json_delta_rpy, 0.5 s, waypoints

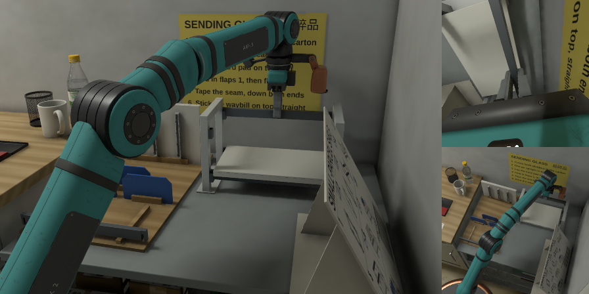R 979 34 178, 1 -1 -100, 89 45 0, 11. Base. Camera 33 -552 509, 71 60 -36, 64 -77 -2

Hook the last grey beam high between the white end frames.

{"arm": {"position": {"x": -2.6, "y": -0.1, "z": 5.1}, "rotation": {"roll": 0.0, "pitch": 0.1, "yaw": 0.7}, "grip": 0.27}, "base": {"forward": -0.2, "left": 0.1, "turn_left": 0.0}}
